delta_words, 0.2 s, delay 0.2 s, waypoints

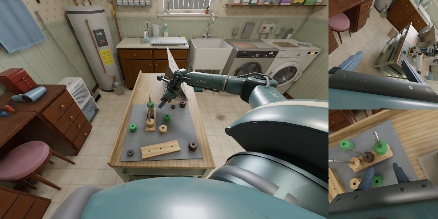R -17 459 530, -46 88 9, 17 -2 99, 54. L -523 226 -29, 0 64 77, 89 -35 29, 110. Base. Head -32 44. Camera 573, 0 70 72, 100 0 0

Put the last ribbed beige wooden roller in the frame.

R right 7 down 9 near 29 cw 8 tipleft 1 open 1 L up 1 B500500500 E500500
